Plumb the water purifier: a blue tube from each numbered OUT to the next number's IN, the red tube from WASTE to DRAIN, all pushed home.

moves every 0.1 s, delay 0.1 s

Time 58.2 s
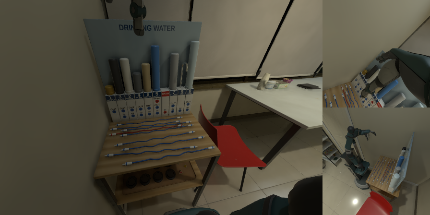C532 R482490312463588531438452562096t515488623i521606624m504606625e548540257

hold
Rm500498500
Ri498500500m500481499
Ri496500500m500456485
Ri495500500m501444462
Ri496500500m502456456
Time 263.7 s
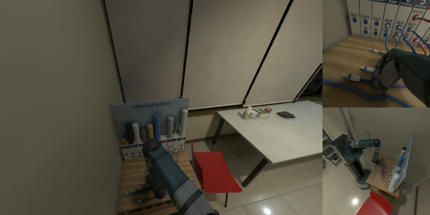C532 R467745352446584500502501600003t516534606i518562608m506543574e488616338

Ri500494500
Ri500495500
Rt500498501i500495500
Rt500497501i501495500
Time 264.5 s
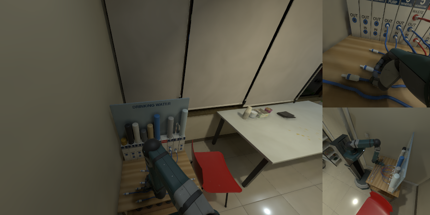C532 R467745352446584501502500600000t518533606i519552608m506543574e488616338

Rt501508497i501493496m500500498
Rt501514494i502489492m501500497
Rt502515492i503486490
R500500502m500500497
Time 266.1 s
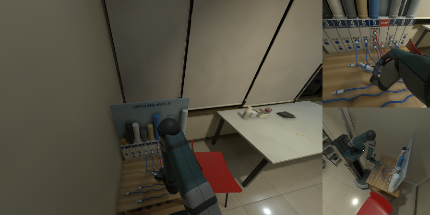C532 R496713350442580511538515591000t518536606i519551608m507545563e508582337

R565518508494528504500
R565518512494528505500
R564518516494528505500
R563518523495527505500
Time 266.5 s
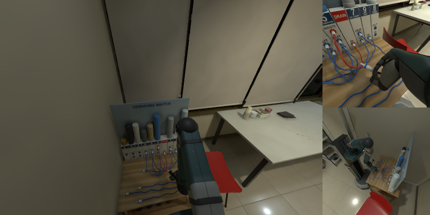C532 R522719354443578527569527567000t518536606i519551608m507545563e529588345

R560518530495525506500
R554518537495522506500
R547517545495519506500
R537516552496515506500
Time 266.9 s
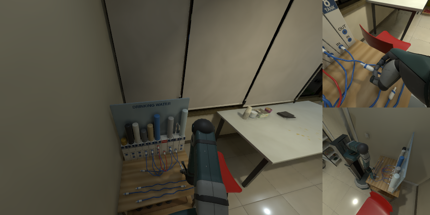C532 R545727369448575540585538537000t518536606i519551608m507545563e548590345

R526516558496511506500
R515516558496507505500
R505514552497505504500
R499511542497503503500
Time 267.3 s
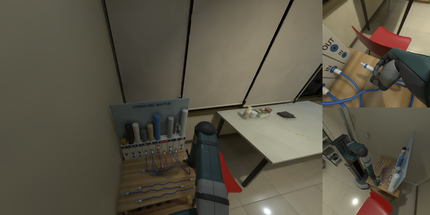C532 R553734394448573543585548522000t518536606i519551608m507545563e553595346

R496507534498501502500
R496504525499500501500
R497503517t501513493i503487491
R499501510t501509496i502491494
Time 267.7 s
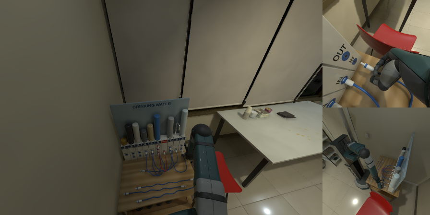C532 R551737407446573542584551519000t518536606i519551608m507545563e550601348

R500500504t501507496i502492495
hold
hold
hold
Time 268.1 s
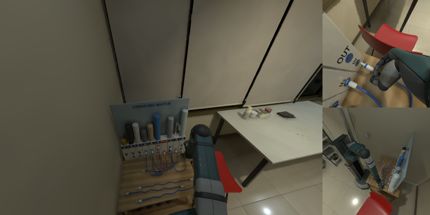C532 R551737409446573542584551519000t518535606i519551608m507545563e550602349

hold
R500500500499499500500
R500500501498498499500
R500499502497498499500
R500499502496498499500
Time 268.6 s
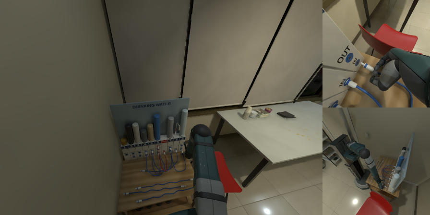C532 R551737409446574541584551520000t518535606i519551608m507545563e550602349

R501500502495497499500
R501500502495496499500
R501500503495496499500
R500500503495497500500
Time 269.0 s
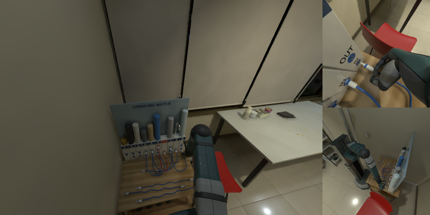C532 R551737410445577533584551520000t518535606i519551608m507545563e550602349

R500500503495497500500
R500500502496497500500
R501500501498498500500
R501500500499499500500
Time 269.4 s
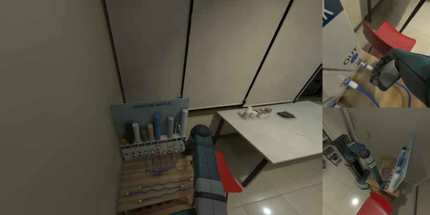C532 R551737410444579525583552520000t518535606i519551608m507545563e550603349

R500499500499499500500
R500499501
hold
hold
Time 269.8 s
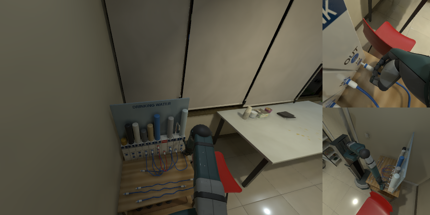C532 R551737411444580523583552521000t518535606i519551608m507545563e550603349

hold
R500501501
R500501502
R500500502
R499499503
